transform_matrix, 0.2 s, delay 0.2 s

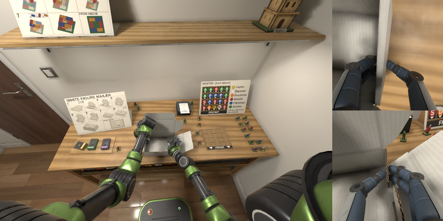R 531 -110 39, 85 -16 -50, -17 -98 1, 2, tips 0 -10 145, 12 10 147, -12 9 146. L 544 116 31, -5 -7 -100, 5 100 -7, 3, tips 0 3 142, 12 -17 145, -12 -17 144. Base. Head -5 50. Camera 108 -5 894, 64 -6 -76, -10 -100 0
right matrix: 0.499 -0.174 0.849 0.531 -0.078 -0.985 -0.156 -0.110 0.863 0.012 -0.505 0.039; gripper: 0.002; thumb: 0.000 -0.010 0.145; index: 0.012 0.010 0.147; middle: -0.012 0.009 0.146
left matrix: -0.998 0.046 -0.051 0.544 0.050 0.996 -0.071 0.116 0.047 -0.073 -0.996 0.031; gripper: 0.003; thumb: 0.000 0.003 0.142; index: 0.012 -0.017 0.145; middle: -0.012 -0.017 0.144
base: 0.000 0.000 0.000
head: -0.096 0.869

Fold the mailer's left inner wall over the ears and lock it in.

right matrix: 0.471 -0.180 0.864 0.529 -0.089 -0.984 -0.156 -0.107 0.878 -0.004 -0.479 0.033; gripper: 0.026; thumb: 0.000 -0.022 0.146; index: 0.012 0.022 0.147; middle: -0.012 0.021 0.147
left matrix: -0.997 0.048 -0.053 0.542 0.052 0.996 -0.073 0.112 0.049 -0.075 -0.996 0.031; gripper: 0.000; thumb: 0.000 -0.018 0.129; index: 0.012 -0.004 0.140; middle: -0.012 -0.004 0.139
